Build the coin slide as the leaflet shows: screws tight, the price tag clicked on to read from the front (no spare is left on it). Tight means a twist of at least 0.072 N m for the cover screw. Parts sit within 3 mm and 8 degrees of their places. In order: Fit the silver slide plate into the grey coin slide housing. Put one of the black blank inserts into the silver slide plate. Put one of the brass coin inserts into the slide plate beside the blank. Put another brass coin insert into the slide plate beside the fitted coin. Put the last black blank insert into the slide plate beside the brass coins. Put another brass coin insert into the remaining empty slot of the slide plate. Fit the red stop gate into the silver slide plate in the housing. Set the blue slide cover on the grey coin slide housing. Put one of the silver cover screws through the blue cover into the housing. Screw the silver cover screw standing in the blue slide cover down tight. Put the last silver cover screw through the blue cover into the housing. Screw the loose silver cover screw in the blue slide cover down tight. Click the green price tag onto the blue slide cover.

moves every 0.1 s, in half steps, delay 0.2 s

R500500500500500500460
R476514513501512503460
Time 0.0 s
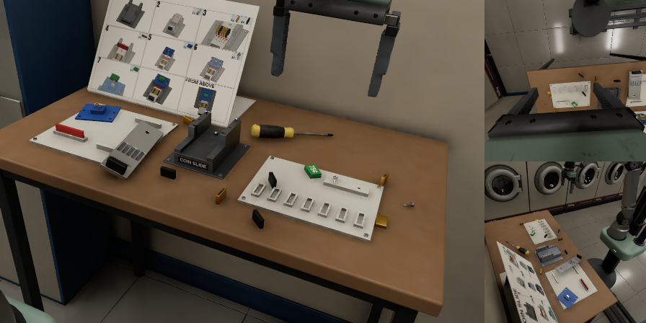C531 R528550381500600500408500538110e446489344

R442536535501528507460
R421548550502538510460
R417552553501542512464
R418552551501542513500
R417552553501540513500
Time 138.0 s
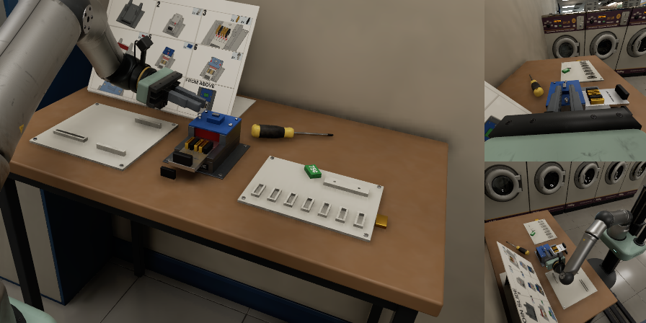C531 R486601474590523463463496407014e436540417

R503508499483476571500
R502508501486472570500
R500508500489468568500e570464451
R497510501494464567500
R497510501498460567500
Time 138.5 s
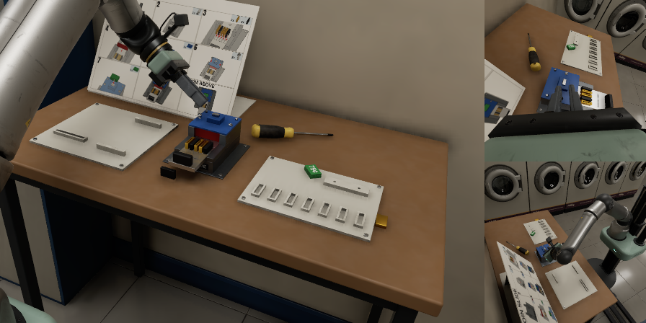C531 R487602474566570473497466406014e453526405

R497512501504456565500
R495514502507454562500
R492518503510454560500
R491518505515456555500
R495516502511472534500
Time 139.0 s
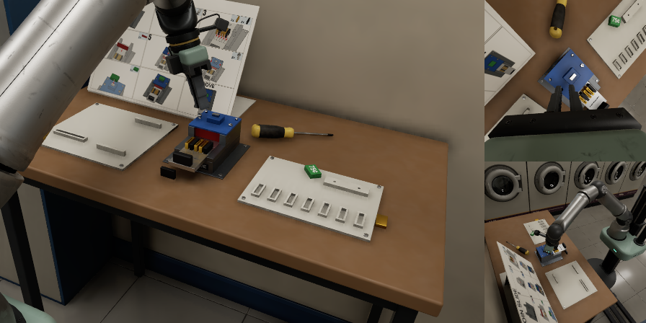C531 R486605474525596490547479414014e469523393

R500516500
R497516501
R501514498
R501510498
hold
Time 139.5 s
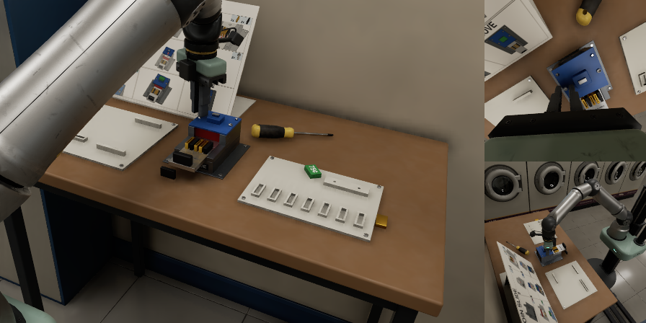C531 R484609475500600500568500426014e479526388

hold
hold
R500500500500500500486
hold
hold
hold
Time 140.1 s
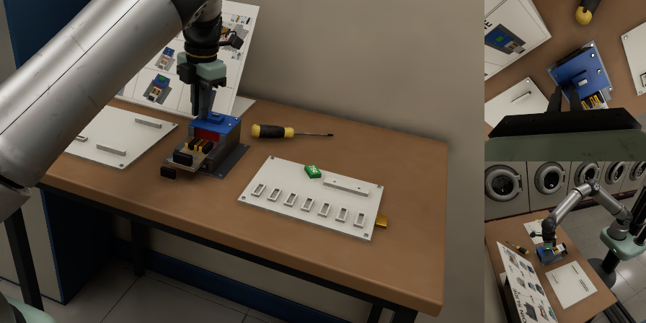C531 R484610475500600500567500426008e480527388

R500500500500526500500
R500500500500572500500
R500500500500602500500e482488505
R500500500500610500500
R500500500500612500500
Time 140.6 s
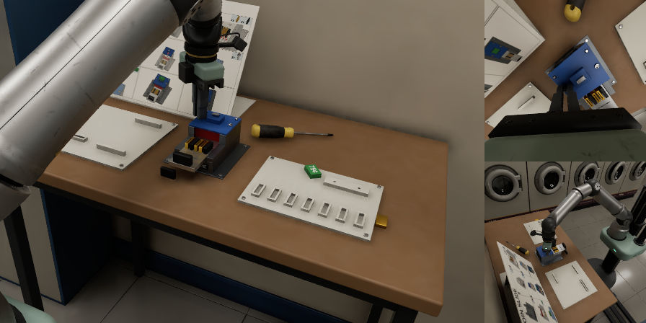C531 R484610475500600500536500407008e477525389

R500500500500612500500
R500500500500610500500
R500500500500610500500
R500500500500612500500
R500500500500612500500
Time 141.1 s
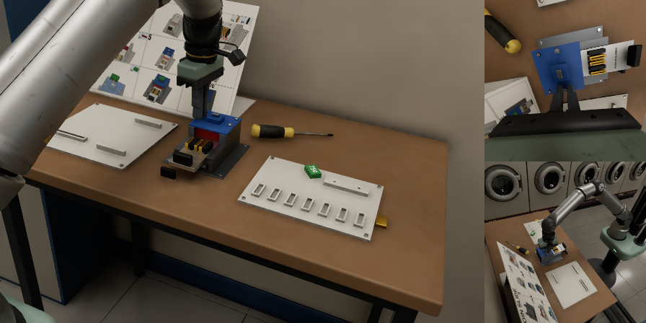C531 R484610475500600500435500424008e469521391

R500500500500612500500
R500500500500612500500
R500500500500610500500
R500500500499610502500e481496509
R500500500499612502500
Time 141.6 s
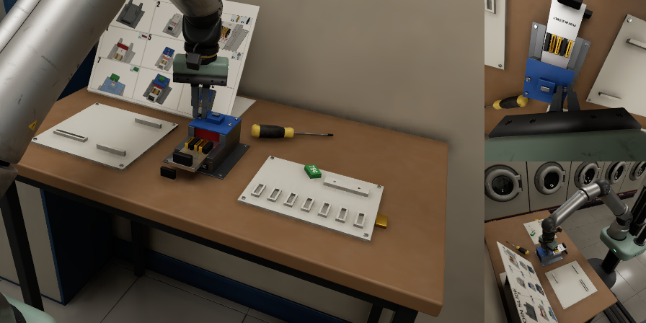C531 R484610475500600500402500522008e461518394

R500498500500612500500
R500498500500612500500
R500498500500612500500
R500498500500610500500
R500498500500610500500
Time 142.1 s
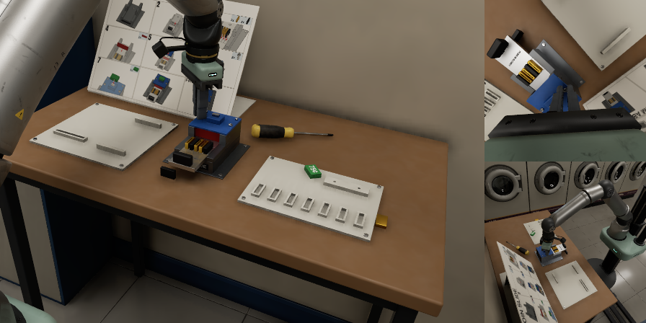C531 R484610475500600500464500593008e455517396

R500498500500612500500
R500498500500612500500
R500498500500612500500
R500498500500610500500e479504508
R500498500500610500500
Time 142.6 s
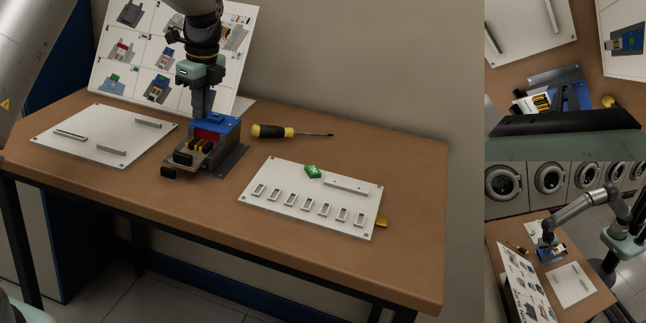C531 R484610475500600500565500576008e447517400

R500498500500612500500
R500498500500586500500
R500498500500540500500
hold
hold
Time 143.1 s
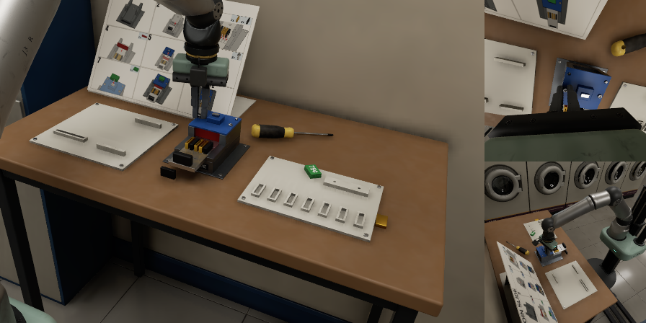C531 R484610475500600500599500483008e441519403

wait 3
R500496500
hold
hold
R500496500500500500510
R500496500500500500506
hold
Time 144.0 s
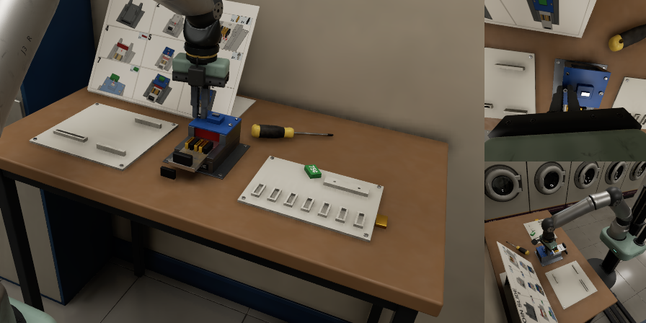C531 R484610475500600500598500482008e441519403

hold
R500502500500472500500
R500502500500426500500
R501500498500396500500
R500498500500386500500
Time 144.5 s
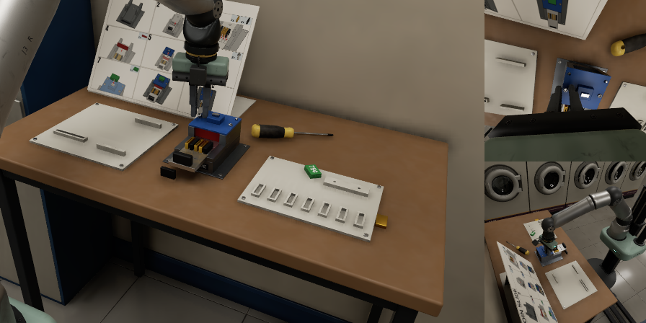C531 R484610475500600500600500509014e442518402

R500498500500384500500
R500500500500384500500
R500500500500384500500
R500500500500384500500
R500500500500384500500e533498486
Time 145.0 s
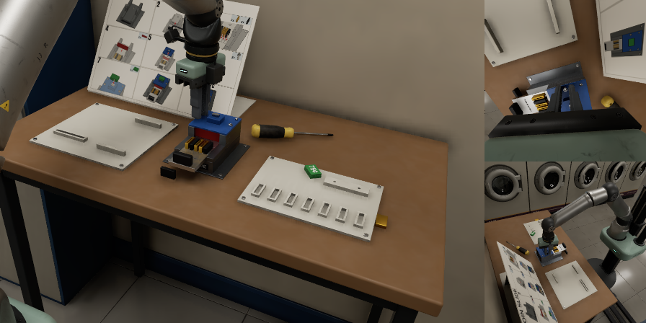C531 R484610475500600500535500594014e450517398

R500500500500384500500
R500502500500386500500
R500502500500386500500
R500500500500384500500
R500500500500384500500
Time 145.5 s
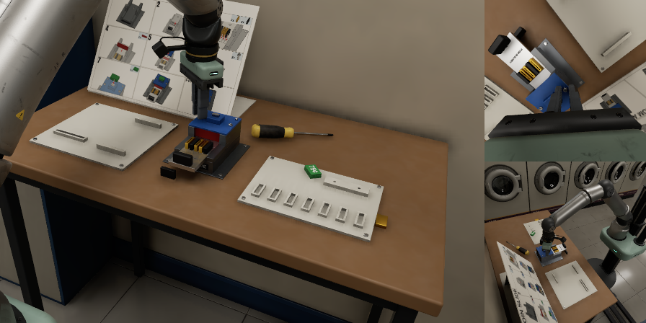C531 R484610475500600500440500580014e456517396

R500500500500386500500
R501500498500386500500
R500500500500384500500e534512487
R500500500500384500500
R502500501500386500500
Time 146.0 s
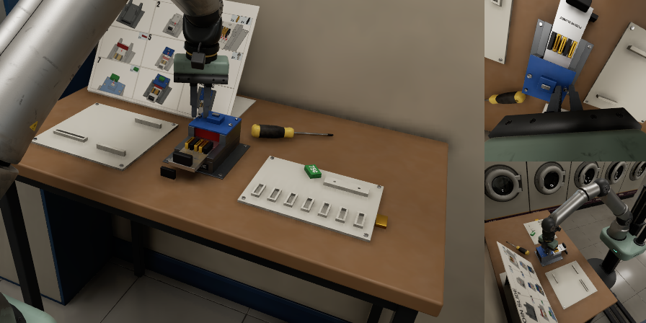C531 R484610475500600500402500480014e464519393

R498500499500384500500
R500502500500384500500
R500500500500386500500
R500500500500384500500
R500500500500384500500
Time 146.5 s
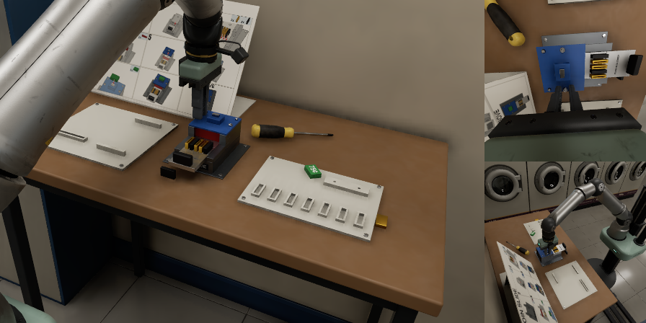C531 R485610475500600500475500403014e472522390

R500500500500384500500e531520490
R500500500500386500500
R502500501502412501500
R500500500500458500500
hold
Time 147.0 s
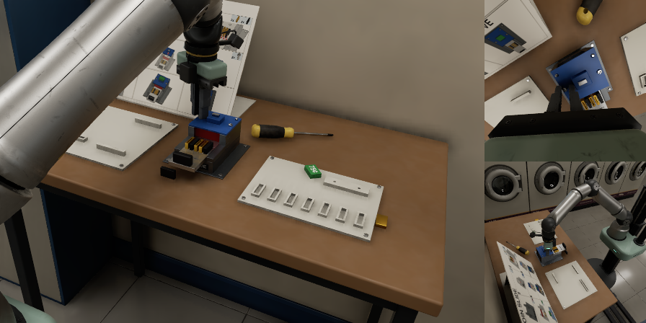C531 R484610475500600500578500437014e481528387

hold
hold
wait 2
R500502500
hold
hold
